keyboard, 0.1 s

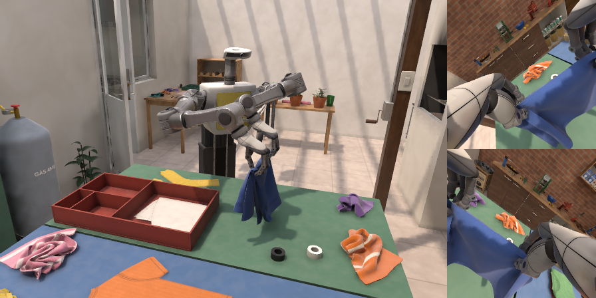R 133 478 1088, 0 100 -1, 95 0 -32, 4, tips 17 42 133, 23 62 136, 5 62 136, -11 58 132. L 192 478 1259, 0 100 0, -94 0 33, 4, tips 18 -45 132, 24 -66 135, 7 -66 135, -11 -63 132. Base. Camera 1595, 1 34 94, 100 -2 0

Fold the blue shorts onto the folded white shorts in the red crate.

R> a1 r10 e1 x4 L> d1 r10 e1 x4
